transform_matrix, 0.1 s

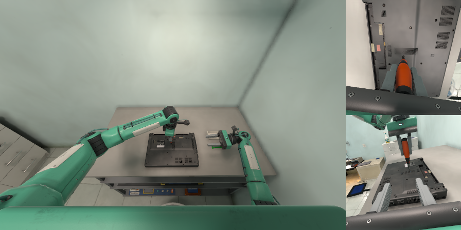R 525 -228 118, -1 99 -12, 100 1 0, 50. L 545 10 127, 0 0 -100, -99 15 0, 26. Base. Head 0 46. Camera 135 -1 759, 69 0 -72, 0 -100 0
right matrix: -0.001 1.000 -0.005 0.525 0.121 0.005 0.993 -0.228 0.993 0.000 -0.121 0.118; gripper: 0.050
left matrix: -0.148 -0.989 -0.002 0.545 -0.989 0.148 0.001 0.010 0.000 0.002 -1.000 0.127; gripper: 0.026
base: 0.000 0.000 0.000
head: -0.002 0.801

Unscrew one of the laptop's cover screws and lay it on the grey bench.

right matrix: -0.001 1.000 -0.005 0.526 0.120 0.005 0.993 -0.229 0.993 0.000 -0.120 0.118
left matrix: 0.068 -0.998 -0.002 0.545 -0.998 -0.068 0.002 0.010 -0.002 0.002 -1.000 0.125; gripper: 0.000
